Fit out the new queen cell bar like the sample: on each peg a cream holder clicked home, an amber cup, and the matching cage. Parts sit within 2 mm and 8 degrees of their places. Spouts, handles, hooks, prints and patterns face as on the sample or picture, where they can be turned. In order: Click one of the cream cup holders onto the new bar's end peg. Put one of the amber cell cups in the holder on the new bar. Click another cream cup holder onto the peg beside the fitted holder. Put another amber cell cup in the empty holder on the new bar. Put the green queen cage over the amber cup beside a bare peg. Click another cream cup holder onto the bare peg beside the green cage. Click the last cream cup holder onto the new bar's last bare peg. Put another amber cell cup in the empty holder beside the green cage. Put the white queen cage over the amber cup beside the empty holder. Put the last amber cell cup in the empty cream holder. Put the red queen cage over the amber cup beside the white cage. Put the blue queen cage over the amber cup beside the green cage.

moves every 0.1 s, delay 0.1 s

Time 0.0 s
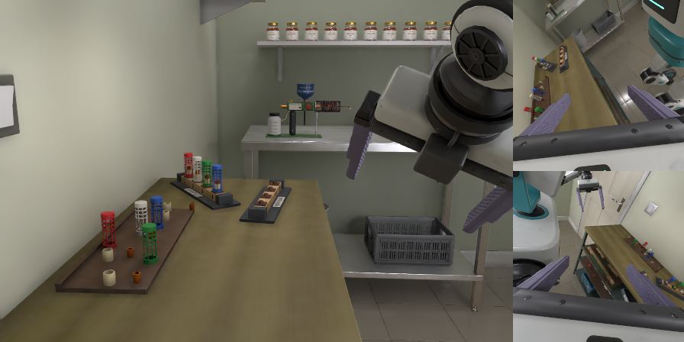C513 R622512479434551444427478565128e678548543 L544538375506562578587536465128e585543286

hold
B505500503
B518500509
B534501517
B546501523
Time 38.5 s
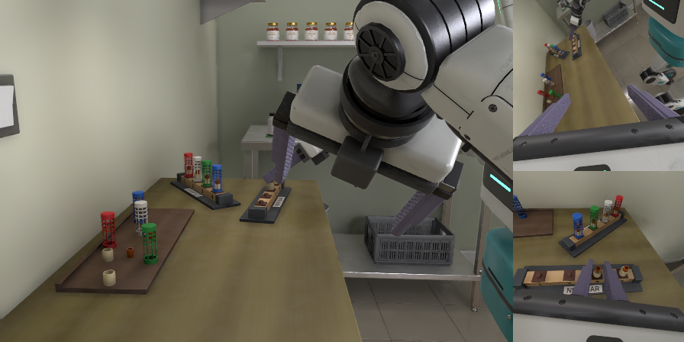C513 R507573541427562530538500592024e623549551 L523538372499562578590536473128e572543287

R500498499
R501490497
R501482492500499500518
R494479478500498500500
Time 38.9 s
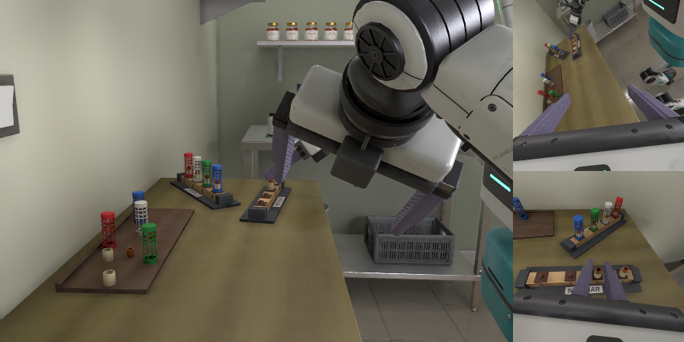C513 R508569540427562530538500593024e622549551 L523538372499562578590536473128e572543287

R485481463500496500500
R478487455500494500500
R474492452500492500500
R473496450500491500500
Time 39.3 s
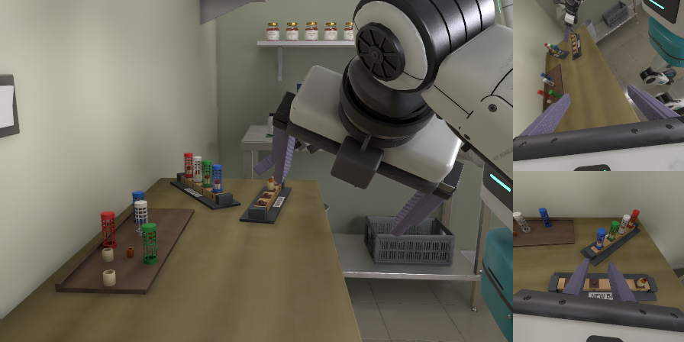C513 R501563524425562524531500595042e610551548 L523538372499562578590536473128e572543287

R473497450500492501500e460501482
R473496451500492501500
R473496451500492501500
R473497451500493500500
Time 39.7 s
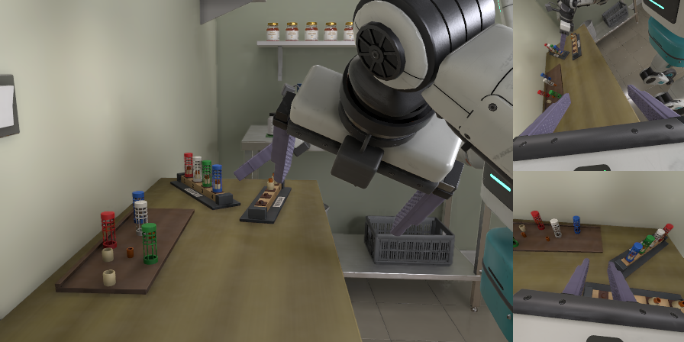C513 R489562502423562515519500598042e592552541 L523538372499562578590536473128e572543287

R473497451500493500500
R473497451500492500500
R473496451499492501500
R473497451499493501500
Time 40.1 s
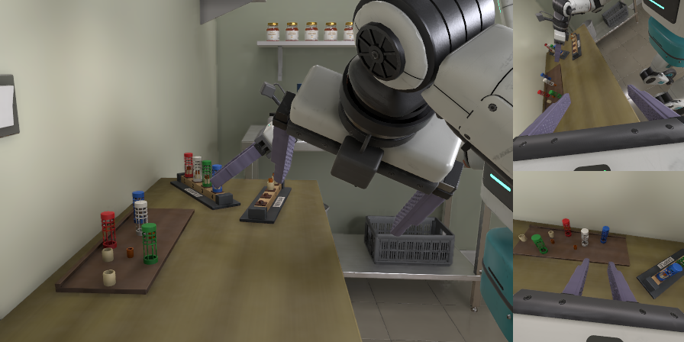C513 R477560481422562506508500600042e576552528 L523538372499562578590536473128e572543287

R473496451500493501500
R473496450500492500500
R473497451500491501500
R473499451500491501500
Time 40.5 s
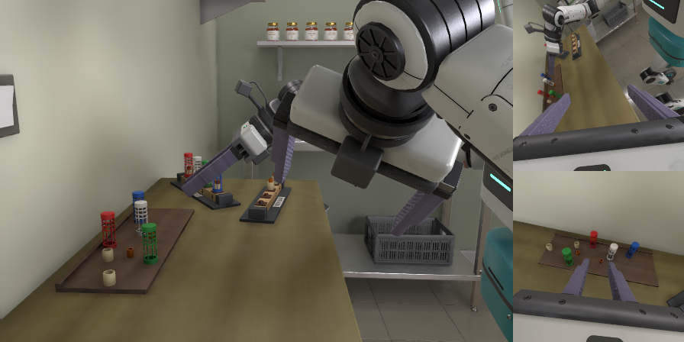C513 R463559456422562496495500600042e562548509 L523538372499562578590536473128e572543287

R473502453500491501500
R476511461
R479519473499498500500
R485521486
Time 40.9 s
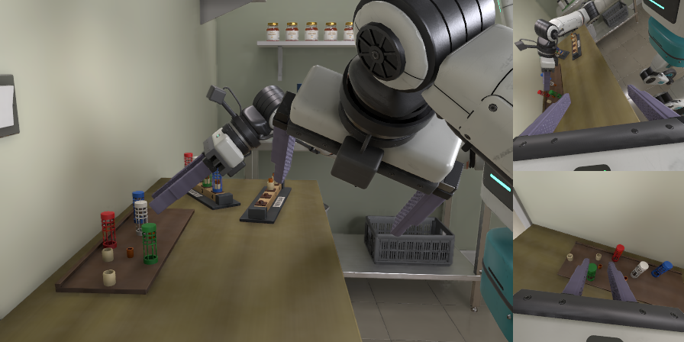C513 R453563439422562489487500599042e556547495 L523538372499562578590536473128e572543287

R490520496
R494518500500500501500
R496515500
R497509500
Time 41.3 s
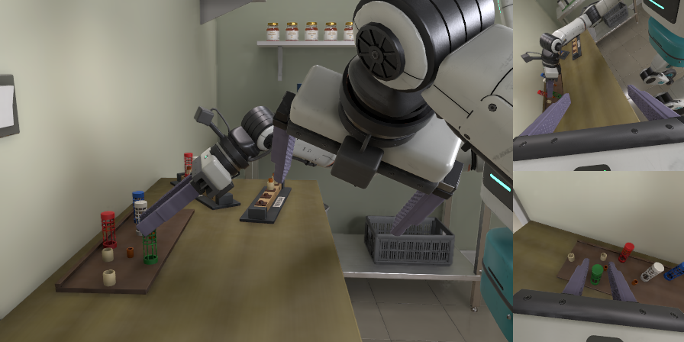C513 R450570438422562489486500599042e556550493 L523538372499562578590536473128e572543287

hold
hold
hold
R502500500
R502500500500500500473
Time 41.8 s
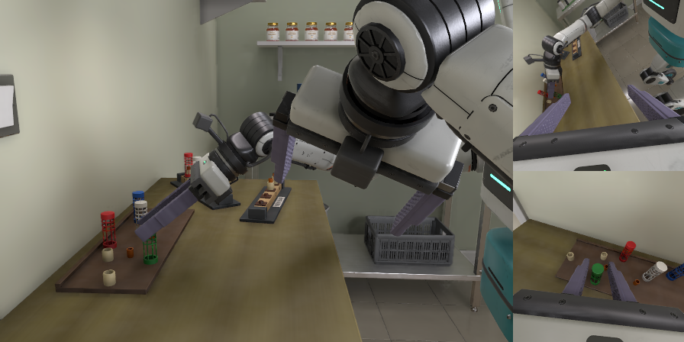C513 R449571438422561489486500599042e556551493 L523538372499562578590536473128e572543287

R501500500
hold
hold
hold
